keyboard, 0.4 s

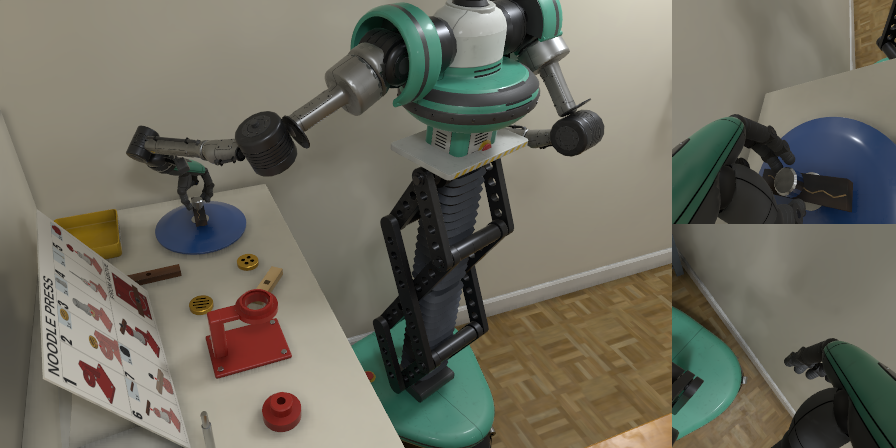R 358 890 1416, 27 91 -32, -59 42 69, 96, tips 15 -12 123, 21 106 124, 4 106 125, -13 107 122, -28 104 102. L -336 744 1135, 1 100 0, -60 1 -80, 35, tips 15 -22 124, 24 -72 126, 6 -72 125, -10 -41 66, -21 -39 60. Base. Camera 1711, 1 58 81, 100 -1 0

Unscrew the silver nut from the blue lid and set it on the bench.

L> a1 r1 w2 e32
